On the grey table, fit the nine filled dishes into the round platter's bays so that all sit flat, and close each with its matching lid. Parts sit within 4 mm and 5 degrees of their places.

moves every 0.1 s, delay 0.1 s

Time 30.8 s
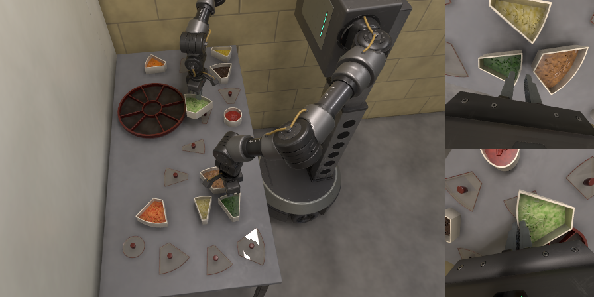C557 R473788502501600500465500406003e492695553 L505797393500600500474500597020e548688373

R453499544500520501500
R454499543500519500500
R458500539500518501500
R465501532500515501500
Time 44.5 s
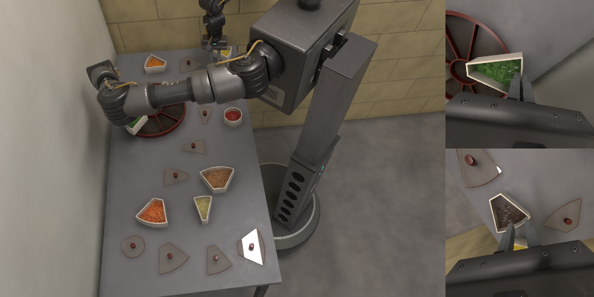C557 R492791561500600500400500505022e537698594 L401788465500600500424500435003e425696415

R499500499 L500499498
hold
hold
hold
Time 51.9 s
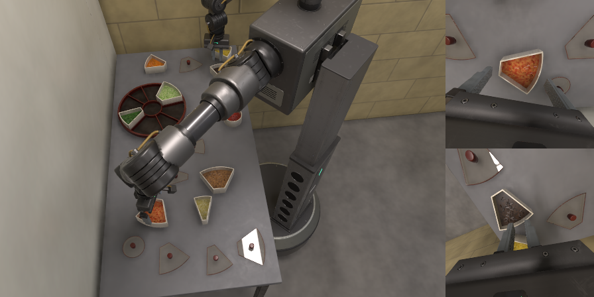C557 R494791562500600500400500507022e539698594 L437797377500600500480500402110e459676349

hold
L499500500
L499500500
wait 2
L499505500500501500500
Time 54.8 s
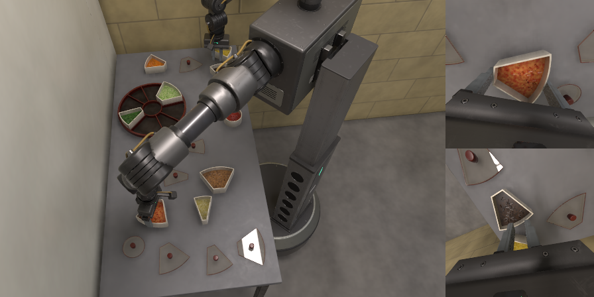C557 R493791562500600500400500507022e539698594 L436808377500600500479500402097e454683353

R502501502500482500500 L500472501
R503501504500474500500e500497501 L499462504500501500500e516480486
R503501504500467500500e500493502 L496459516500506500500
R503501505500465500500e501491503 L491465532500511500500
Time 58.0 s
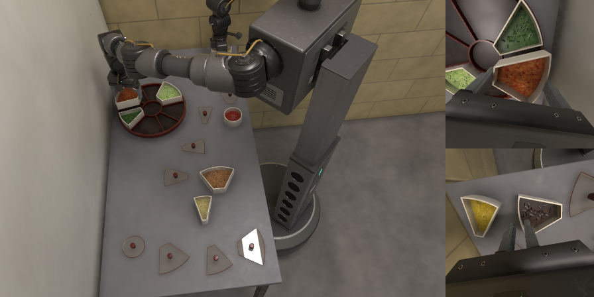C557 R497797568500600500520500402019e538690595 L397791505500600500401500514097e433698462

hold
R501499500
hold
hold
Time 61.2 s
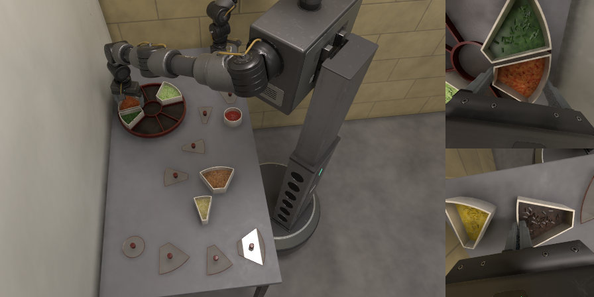C557 R497807568500600500520500402003e537698592 L397804505500600500401500514097e441708472

hold
hold
R500498500 L500499500
R501493500 L501494500
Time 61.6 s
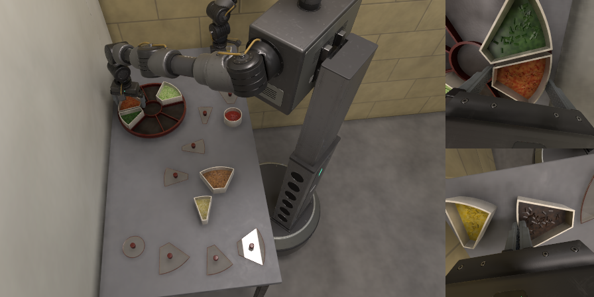C557 R497807568500600500520500402003e537698593 L397805505500600500401500514110e442709472

R500485500e499486503 L501486500
R500472499500501500500 L501474498
R499461497500504500500 L505465494
R499462493500514500500 L515469483
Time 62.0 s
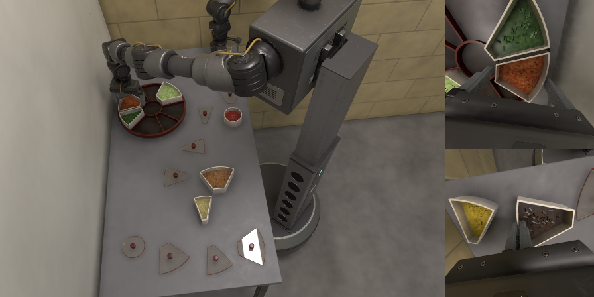C557 R497802568500600500520500402003e537694594 L397800505500600500401500514110e437705467

R499469489500524500500 L526478471
R499481486500531499500 L534489462
R497489485500535499500 L539495457e486496438
R497496484499537500500 L543500454e490493443
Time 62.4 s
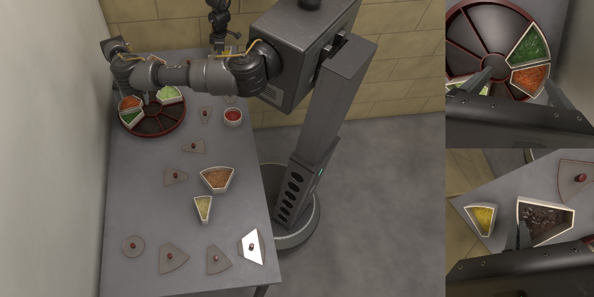C557 R496789564499600500491500400003e537687595 L406790496499600500401499514110e427700444

R497499484500537500500 L545501453e494493449
R498500484500537500500 L545501453
R498500484500537500500 L545501452
R497499484500537500500 L545502452
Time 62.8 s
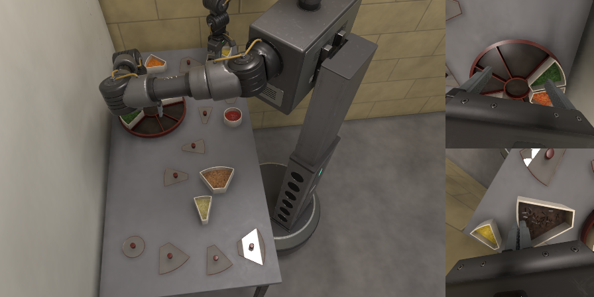C557 R495788558500600500444500417003e535691593 L423790478499600500401499514110e424698422

R497500484499538500500e494509492 L544502452
R497500484500538500500e494507492 L544502453
R497500484500538500500e491500491 L544501453
R498499484500537500500e491499491 L544501453
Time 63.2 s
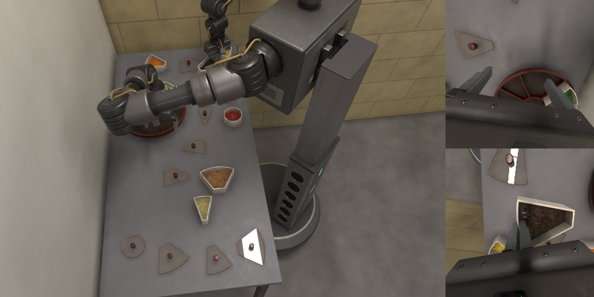C557 R494788552500600500410500456003e533695590 L440790460499600501401499514110e427699405

R498499484500537500500e492502491 L543500454
R498499484500537500500e491500490 L540500457
R497500485500537500500e491497491 L535500463
R497499486500536500500e492500491 L526500473
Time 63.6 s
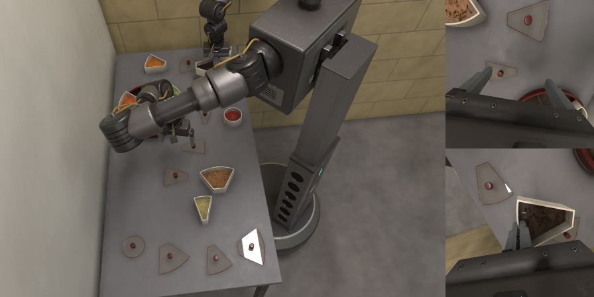C557 R493788545500600500400500506003e530695586 L457791442499600500401499514110e431699392

R497500486499533500500e492498491 L518500482
R498500489500526501500e493497492 L510500490
R499500494500518501500e495496495
R500500496500509500500e498499498
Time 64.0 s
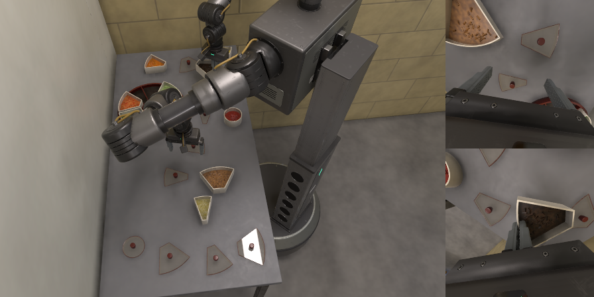C557 R492788540500600500413500549003e526694583 L465790434500600500401500514110e433700386

R500499499500504500500
hold
hold
hold
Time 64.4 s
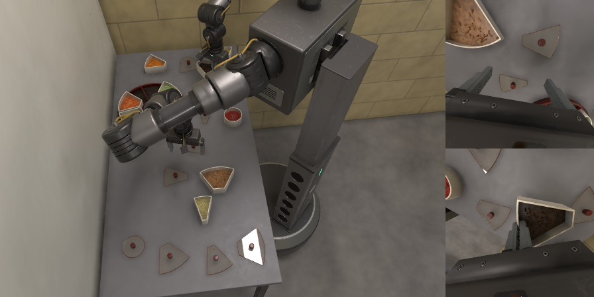C557 R492788539500600500417500556003e526694582 L465791433500600500401500514110e433700386

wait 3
L501500499
hold
hold
L500500500
hold
B500500501
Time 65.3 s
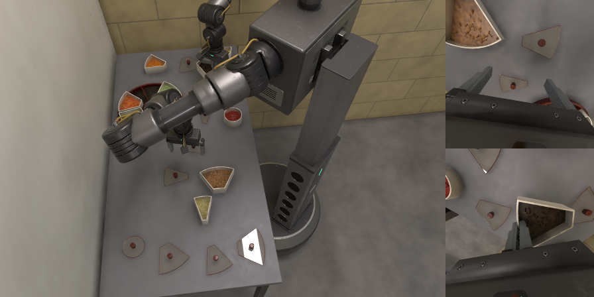C557 R492788539500600500417500556003e526694582 L465791433500600500401500514110e434700385

B502500510
B504500524
R499499499 L500500499 B506500540
B508500553
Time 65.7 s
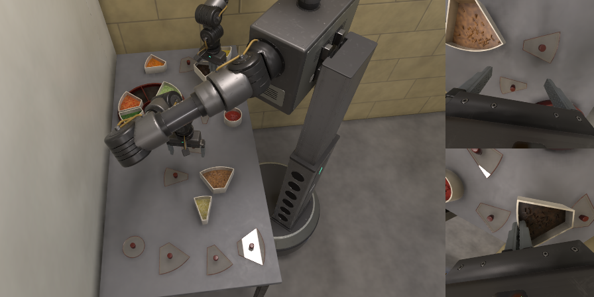C557 R488788536500600500415500552003e521694581 L466790429500600500400500509110e435700382

L500501498 B510501563
R499500498 B511501569
L501500499 B511501573
B511501572
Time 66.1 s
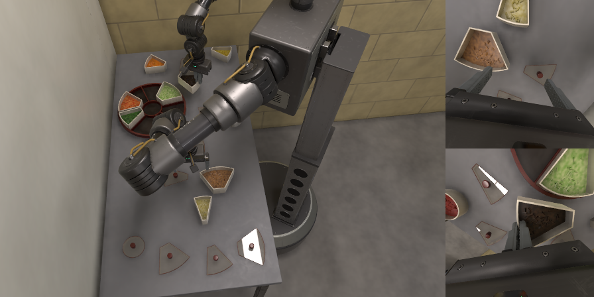C557 R471788521500600500406500535003e498693572 L471791412500600500401500490110e449700361

B511501568
B510501562
B508501550
B506500538
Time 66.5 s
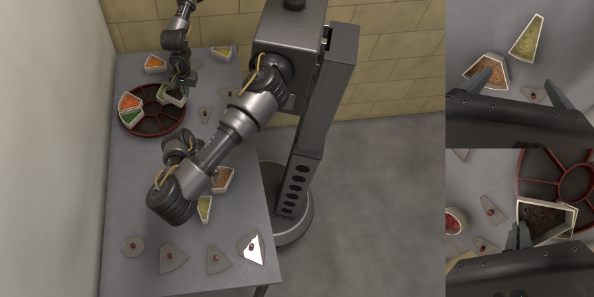C557 R459788502500600500401500516003e474694557 L479791395500600500404500471110e469700340

R501499502 L500499501 B503500523
L500499502
R501499503
hold
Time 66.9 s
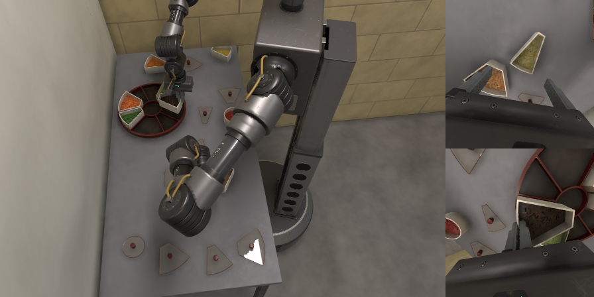C557 R456788497500600500401500510003e465694551 L482791391500600500406500465110e477700334

hold
hold
hold
L500500500
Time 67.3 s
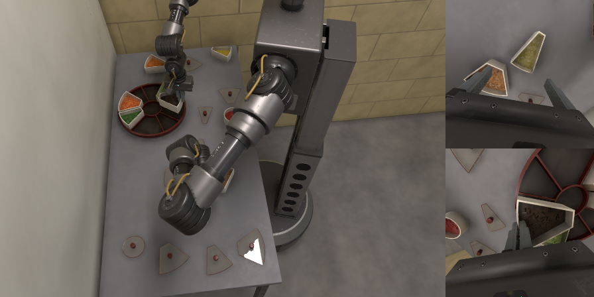C557 R456788497500600500401500510003e466694551 L482791391500600500406500465110e477700334

hold
hold
hold
hold
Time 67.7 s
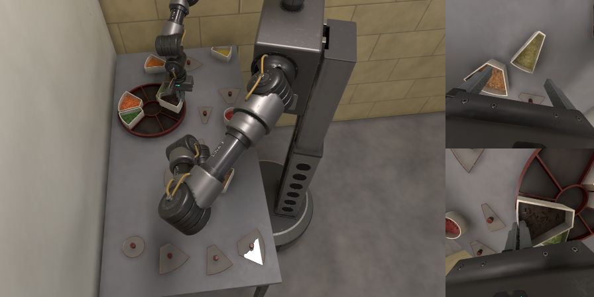C557 R456788497500600500401500510003e466694551 L482791391500600500406500465110e477700334

R499505501
R499512503
R499523503
R500530502
R500528500
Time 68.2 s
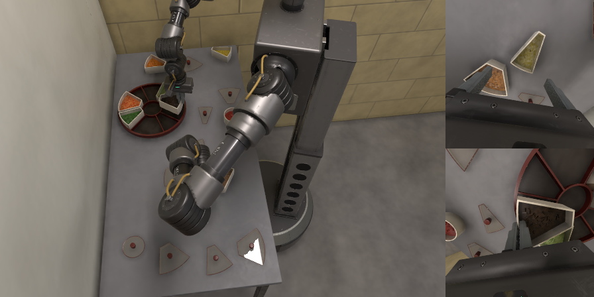C557 R455793498500600500401500510003e466697551 L482791391500600500406500465110e477700334

R500521500
R500515500
R501512500
R500507500
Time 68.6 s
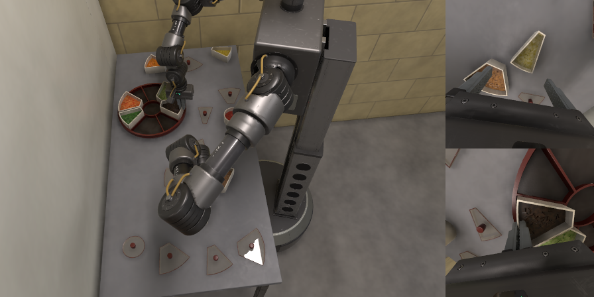C557 R455803498500600500401500510003e468704550 L482791391500600500406500465110e477700334

R500503500
hold
hold
R500503500500500500511
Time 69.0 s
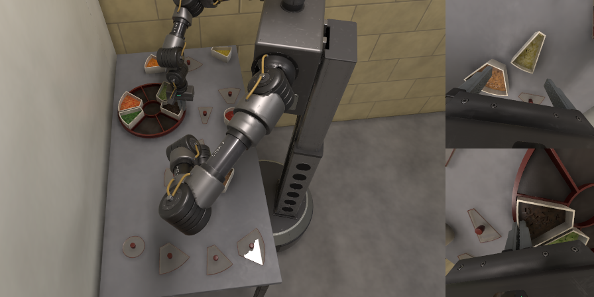C557 R455804498499600500401499511003e468704549 L482791391500600500406500465110e477700334

hold
hold
hold
R499498500500500500508
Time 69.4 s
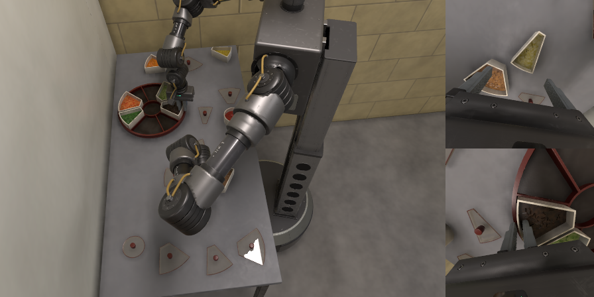C557 R455804498500600500401500511014e468705549 L482791391500600500406500465110e477700334

R499491500
R504480499
R513469498e495478505
R529471496
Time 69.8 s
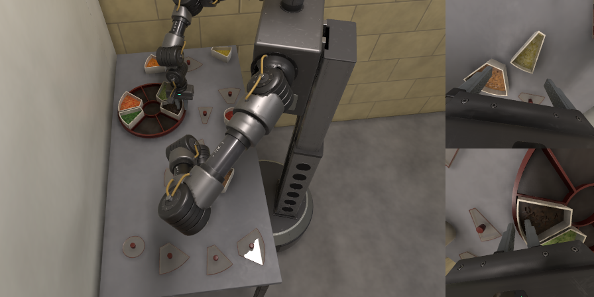C557 R456801498499600500401499511022e467703550 L482791391500600500406500465110e477700334

R547482493
R561495490e499502490
R566500489e497501481
R566500489500500499540e498505473
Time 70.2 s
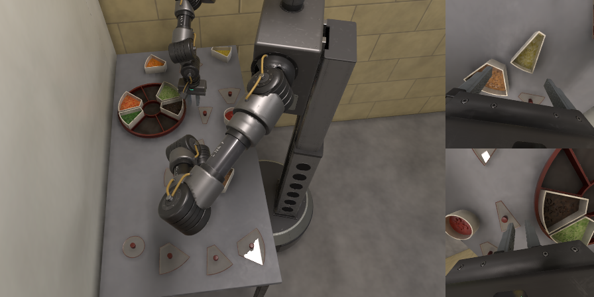C557 R472793495499600500401499511022e467699550 L482791391500600500406500465110e477700334

R567500489500500499540e497503463
R564501490500500499540e499504456
R558503492500500499540e502509456
R544507493500500499540e506517466
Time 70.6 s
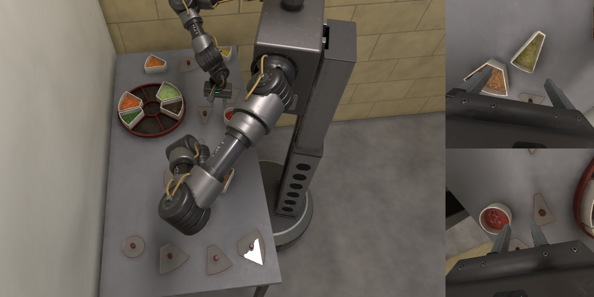C557 R498793491499600500401499511046e466700536 L482791391500600500406500465110e477700334

R527511496501500499539
R511510499
R504505500500500500500
R501501500
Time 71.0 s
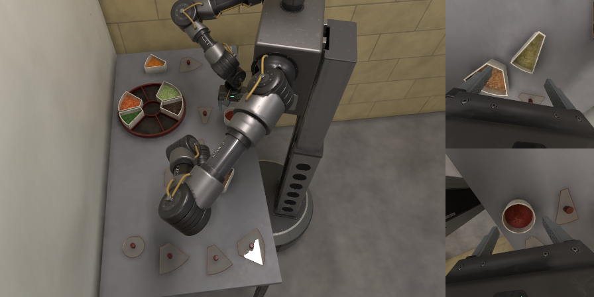C557 R510797490500600500401500511098e468706526 L482791391500600500406500465110e477700334

hold
R500500500
hold
hold
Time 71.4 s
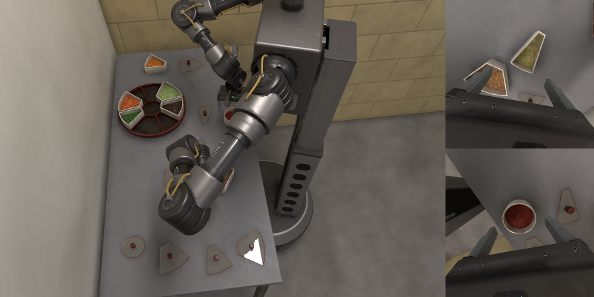C557 R511797489499600500401499510100e468706526 L482791391500600500406500465110e477700334

R500505500
R500511500
R500520500
R500525501
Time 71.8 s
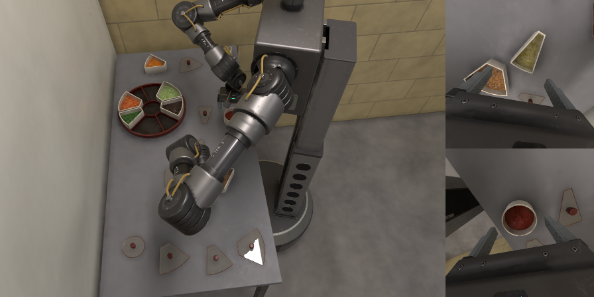C557 R511800489500600500401500510100e468708527 L482791391500600500406500465110e477700334

R501524501
R500517500
R500508500
hold
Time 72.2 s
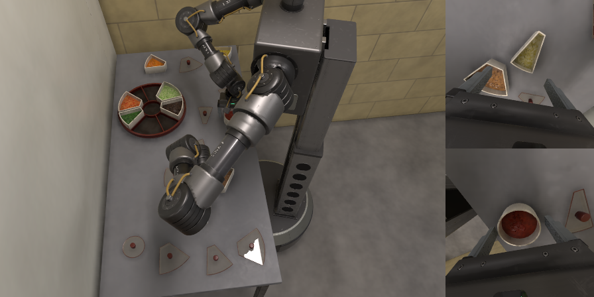C557 R510808489500600500401500510100e471715530 L482791391500600500406500465110e477700334

hold
R500500500500500500460
R500500501500500500460
R500500501500500500460
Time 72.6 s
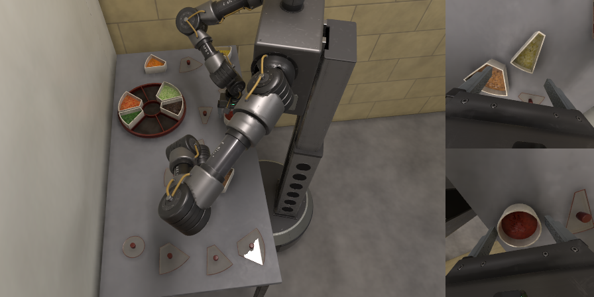C557 R511808489500600500401500510100e471716530 L482791391500600500406500465110e477700334

R500500500500500500460
R500500500500500500460
R500500500500500500490
R500500500500500500490
R500500500500500500490
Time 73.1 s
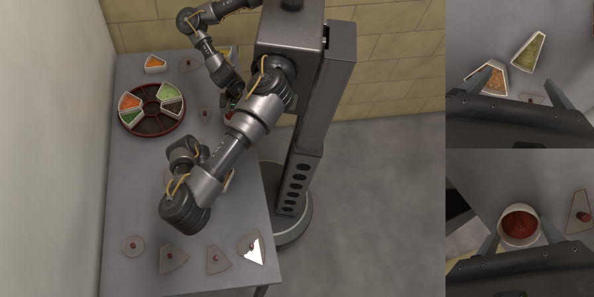C557 R511808490500600500401500510079e471716530 L482791391500600500406500465110e477700334

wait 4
R500494500 L500500500500504500460
R500487500 L500500500500509500460
R500474500 L500501500500518500460
R498464501500501500500 L499501500500526500460
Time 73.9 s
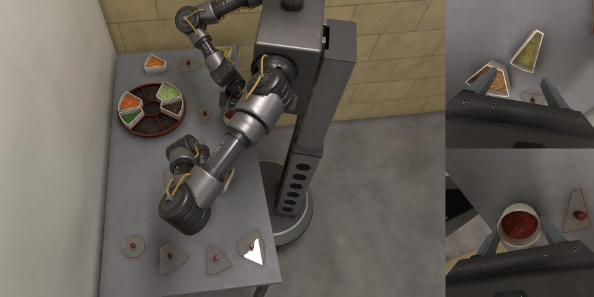C557 R510805490500600500401500511079e471714529 L482791391500600500404500473086e477700334

R485460502500504500500e487461501 L499501500500532500460
R471464504500508500500e487458514 L499501500500535500460
R455477507500512500500e490466532 L499502501500537500470
R445490509500514500500e495477538 L498502502500537500500
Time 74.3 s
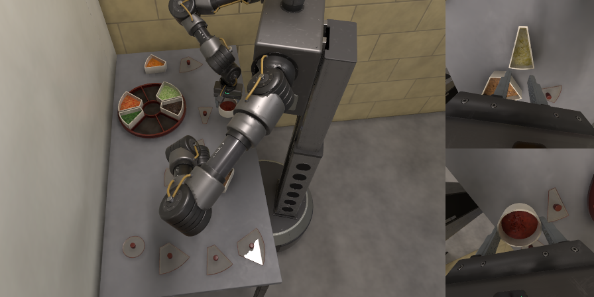C557 R503791490499600500402499518079e466701530 L482791391500600500401500517028e477701334

R439499510500516500500e498484538 L498501502500537500500
R437500509500517500500 L499501501500537500500
R438500509500517500500 L499502499500537500500
R439499509499516501500 L499502499500537500500
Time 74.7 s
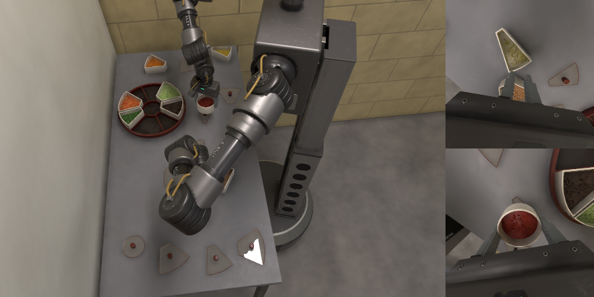C557 R479790494500600500408500539079e465693544 L481792392500600500422500563020e477701334

R439499510500516501500 L499502500500537500500
R438499509500516501500e500494505 L499502501500537500500
R439500509500516501500e499495497 L499505501500535500500
R439499509500516501500e498496491 L499507500500531500500
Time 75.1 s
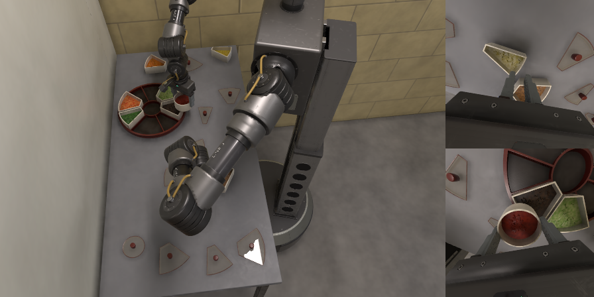C557 R455789497500600500419500558079e465691549 L481793391500600500463500593020e477702335

R439499509500516501500e498499486 L500509499500522500500
R439499509500516501500e497501478 L500510499501513500500
R446500508500515501500 L500507500
R455501507500512501500 L500503500500501501500
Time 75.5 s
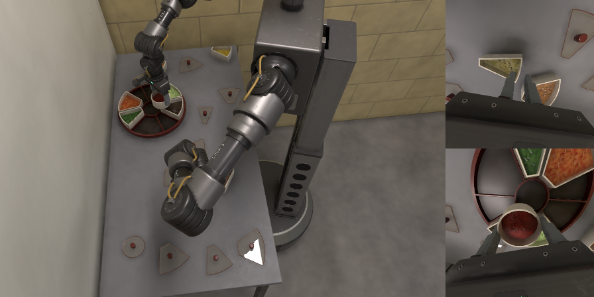C557 R431789501501600500434500575079e464690544 L480797391501600500490500599020e478704335

R470505505500508501500
R485508503
R496507501 L501499500500500500500
hold
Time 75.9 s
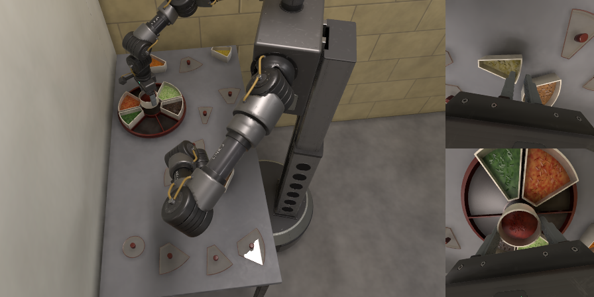C557 R420792502500600499441500581079e464693535 L480797391500600500490500599020e478704335

hold
hold
R500500500500501500500
hold
hold
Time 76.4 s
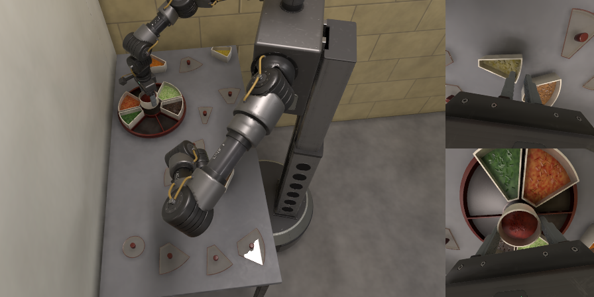C557 R420792502500600500441500581079e464694534 L480797391500600500490500599020e478704334

R502505499 L501504501
R503511499 L501510501
R503519499 L501518500
R501524500 L500522500
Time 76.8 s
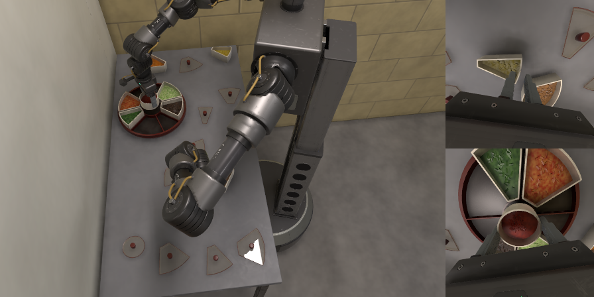C557 R421794502500600500442500581079e465696534 L481799391500600500490500599020e478705335

R500523500 L500520500e501508502
R500518500 L500514500
R500513500 L500507500
R500510501
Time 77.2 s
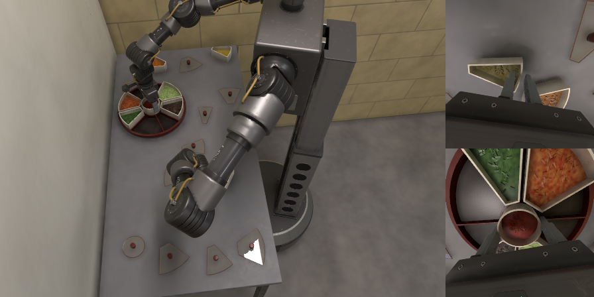C557 R421803502500600500442500581079e466702530 L480806391500600500490500599020e479709336

R501506500
L500500501
hold
R500503500 L500500501500500500480
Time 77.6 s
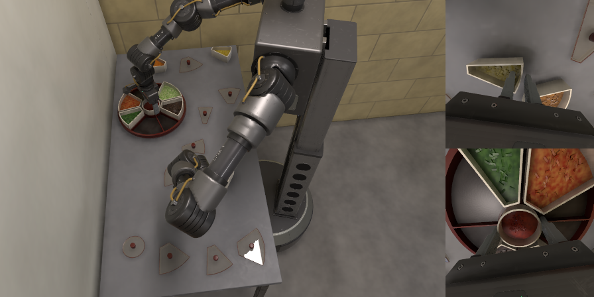C557 R421805502500600500442500581079e467704528 L481807391500600500490500599020e479709336

L500500500
hold
hold
hold
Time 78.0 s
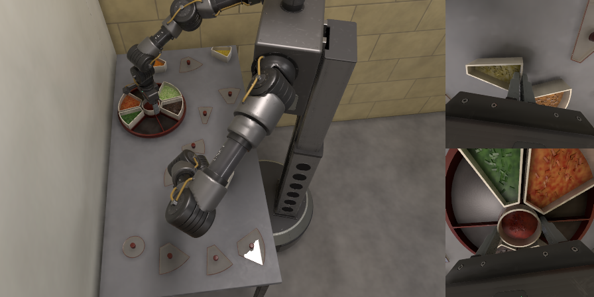C557 R421805502500600500442500581079e467704528 L481807391499600500490500599003e479709336

hold
R500503500500500500513
hold
hold
hold
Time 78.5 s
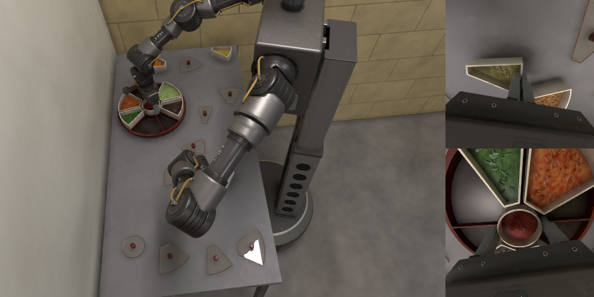C557 R421805502500600500442500581090e467705528 L481807391500600500490500599003e479709336

R500497500500500501504 L500496500
R500491500 L500490500
R501480502500497500500 L500478501
R503469504500492499500 L499464501
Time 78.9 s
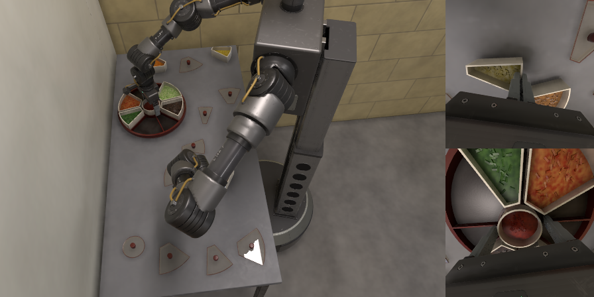C557 R421805502499600500442500581096e467704529 L481806391500600500490500599003e479708335

R506469508500484500500e492469525 L488459503500494500500
R509479512500473500500e495472525 L470462507500485499500
R511491516500466499500 L453475511500476499500e473475515
R511497517500463499500 L441488513499470500500
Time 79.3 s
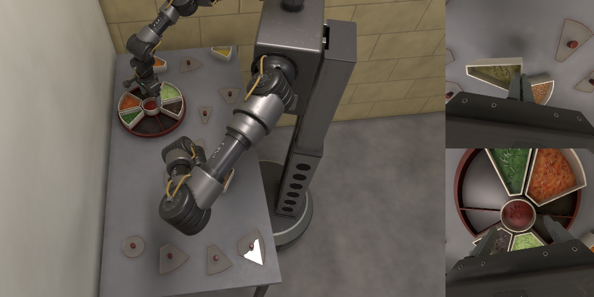C557 R423794505499600500426499567096e464693538 L476791392500600501481499598003e476701335

R511500516500463499460 L434496514499467500500
R511500516500464500460 L433499515499466500500
R512500516500464500460 L435499515500467501500
R512499516500464500460e502494519 L436499515500467501500
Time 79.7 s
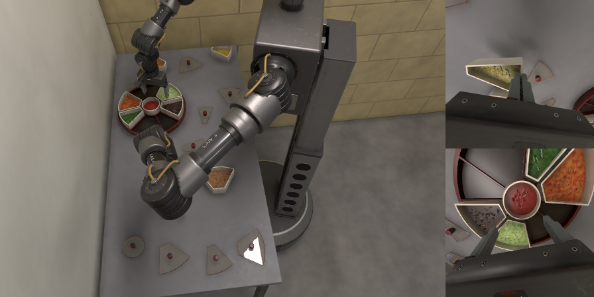C557 R427793511500600500403500523088e464688545 L451788398501600500441500581003e465696344

R512500515500465500460e502497518 L435499515500466501500
R510500514500468500461e503500518 L435499515500467500500
R508500512500473500500 L437500514500468501500
R505500509500481500500 L442500513499471501500
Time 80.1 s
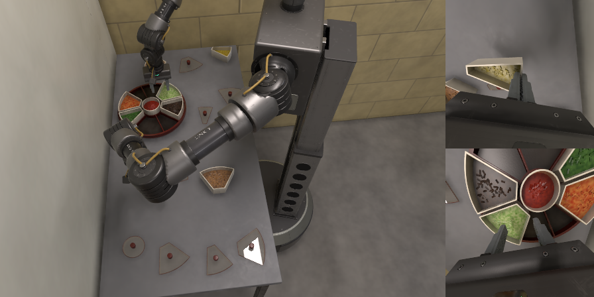C557 R431793517499600500403499475048e465686553 L426788403501600500412500547003e455697356

R503500505500489500500 L455500510499477501500
L470499507499484501500
L484499503500491501500
hold
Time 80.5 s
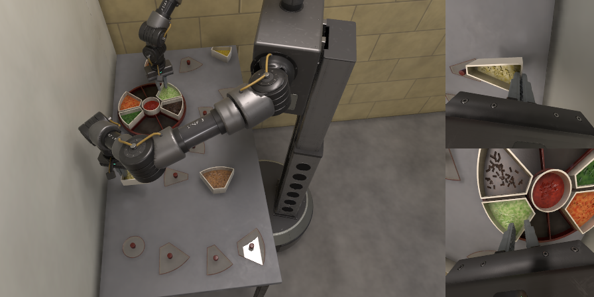C557 R433793520499600500410499457020e465685555 L407788408500600500401500515003e448698370

hold
hold
hold
L500500500
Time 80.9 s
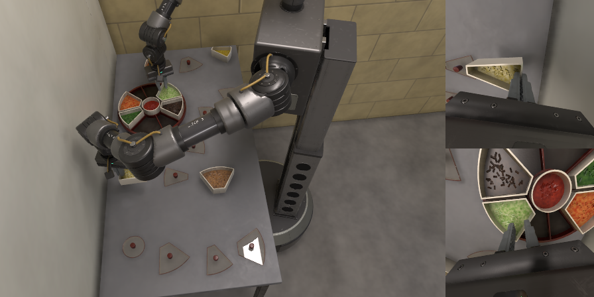C557 R433793519499600500409499458020e465685555 L405788408499600500401499512003e447698371

B499500494
B499500483
B498500470
R501500502 L500499503 B496500459
